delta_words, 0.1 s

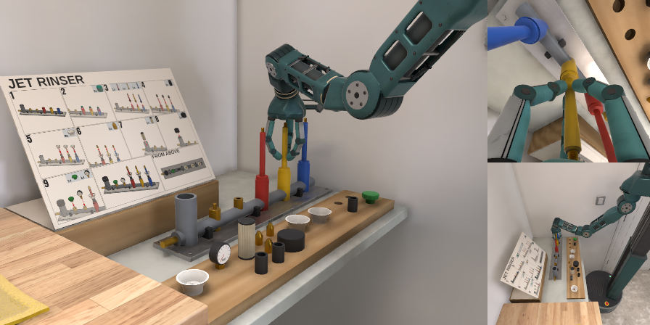R 107 272 1149, -1 100 -2, -28 -2 -96, 12, tips 0 -12 151, 12 7 152, -15 8 152. Base. Camera 382, 0 25 97, 100 0 0

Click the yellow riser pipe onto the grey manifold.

R up 3 tipaway 0 open 7t500493499i504502499m496503499 B500500500
